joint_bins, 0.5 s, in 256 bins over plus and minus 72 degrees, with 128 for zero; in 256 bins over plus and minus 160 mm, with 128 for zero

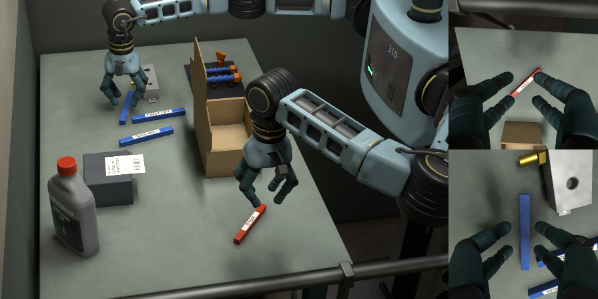R joints 88 28 -92 35 -88 86 24, 632 -329 33, -1 0 -100, -95 30 1, 29, tips 19 -23 131, 19 23 131, -19 23 131, -19 -23 131. L joints 98 56 -86 112 -82 98 57, 436 212 139, 0 0 -100, 100 0 0, 25, tips 19 21 131, 19 -20 131, -19 -20 131, -19 20 131. Torso joints 621. Base. Camera 761 1170 1001, -20 -77 -60, -97 23 2

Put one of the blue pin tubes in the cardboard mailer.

126 127 128 126 128 126 127 38 128 134 128 128 123 128 128 123 128 128 133 128 128 128 128 128 128 128 128 57 128 128 128 128 128 128 128 128 128 128 128 128 128 128 128 128
